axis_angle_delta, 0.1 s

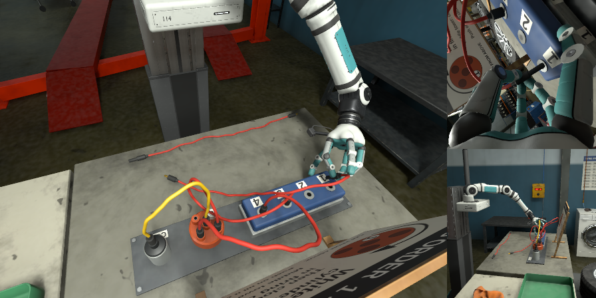R 720 285 127, 66 -57 -50, 51 82 -26, 9, tips 0 -12 145, 89 -29 145, 7 11 146, -8 11 144, -89 -29 146. Base. Camera 930 -163 637, -61 26 -75, 36 93 2

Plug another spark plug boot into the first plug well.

position: 1.2 -0.1 -0.3; rotation: -0.69 -0.25 0.68 0.4; gripper: 0.0; thumb: 0.0 1.9 -1.3; middle: -1.1 -2.0 -1.5; ring: 1.2 -1.6 -1.3; little: -0.1 0.0 -0.1
base: 0.0 0.0 0.0
